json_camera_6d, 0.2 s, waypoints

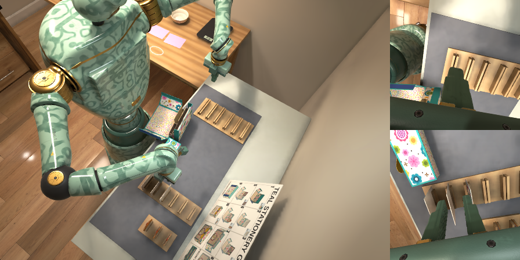R -113 177 925, -10 43 90, 83 54 -17, 25. L 89 -239 1119, -7 45 89, 83 52 -20, 0. Base. Camera 1875, 7 -46 -89
{"right": {"position": [-0.113, 0.177, 0.925], "rotation": [0.554, -0.726, 0.407, 0.827, 0.538, -0.166], "gripper": 0.025}, "left": {"position": [0.089, -0.239, 1.119], "rotation": [0.551, -0.725, 0.413, 0.831, 0.520, -0.196], "gripper": 0.000}, "base": [0.000, 0.000, 0.000]}

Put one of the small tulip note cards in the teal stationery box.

{"right": {"position": [-0.118, 0.216, 0.912], "rotation": [0.553, -0.723, 0.414, 0.827, 0.536, -0.170], "gripper": 0.028}, "left": {"position": [0.089, -0.239, 1.119], "rotation": [0.551, -0.725, 0.413, 0.831, 0.520, -0.195], "gripper": 0.000}, "base": [0.000, 0.000, 0.000]}
